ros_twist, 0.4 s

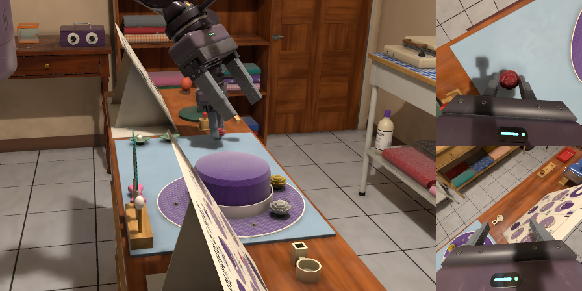R 543 -146 315, 58 -27 -77, -42 -91 0, 89. L 503 459 56, 14 -4 -99, -28 -96 0, 41. Base. Camera 517 -929 546, -1 93 -36, 100 2 2

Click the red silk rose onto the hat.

right_twist: {linear: {x: 0.001, y: -0.001, z: -0.001}, angular: {x: 0.00, y: 0.00, z: 0.00}}
right_gripper: {position: 0.089}
left_twist: {linear: {x: 0.118, y: -0.191, z: 0.028}, angular: {x: 0.00, y: 0.00, z: 0.00}}
left_gripper: {position: 0.031}
cmd_vel: {linear: {x: 0.000, y: 0.000}, angular: {z: 0.000}}
